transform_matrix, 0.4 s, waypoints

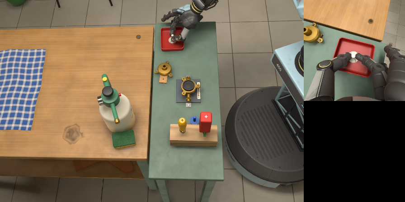R 484 -456 45, 58 -7 -81, -12 -99 0, 9, tips 0 -20 175, 30 94 176, 0 12 178, -30 98 176. Camera 786 477 1315, -6 -44 -89, -95 31 -9
matrix: 0.809 -0.116 0.576 0.484 -0.094 -0.993 -0.068 -0.456 0.580 0.001 -0.814 0.045; gripper: 0.009; thumb: 0.000 -0.020 0.175; index: 0.030 0.094 0.176; middle: 0.000 0.012 0.178; ring: -0.030 0.098 0.176

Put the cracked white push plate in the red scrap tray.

matrix: 0.815 -0.111 0.568 0.484 -0.090 -0.994 -0.065 -0.456 0.572 0.001 -0.820 0.051; gripper: 0.032; thumb: 0.000 -0.032 0.176; index: 0.030 0.114 0.166; middle: 0.000 0.026 0.178; ring: -0.030 0.114 0.166
